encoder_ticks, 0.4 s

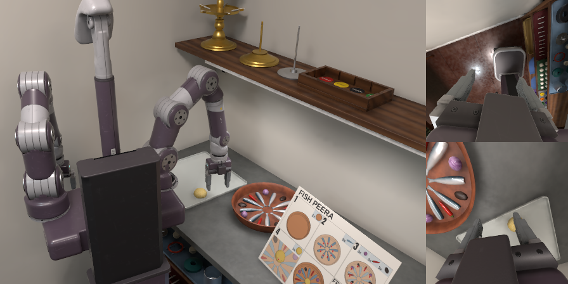R joints 73 21 27 119 -1 13 116, 142 -468 91, -1 0 -100, 14 99 0, 70. L joints -14 0 37 125 0 18 -1, 293 128 137, -1 0 -100, -26 -97 0, 94. Torso joints 738. Base. Camera -1173 246 1118, 78 -40 -48, -45 -89 3
2883,2282,2359,3405,2034,2195,3367,70,1885,2050,2467,3468,2052,2258,2035,94,738,0,0,2048

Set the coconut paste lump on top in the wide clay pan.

2706,2307,2385,3402,2040,2149,3533,70,1885,2049,2467,3468,2054,2258,2032,94,738,0,0,2048
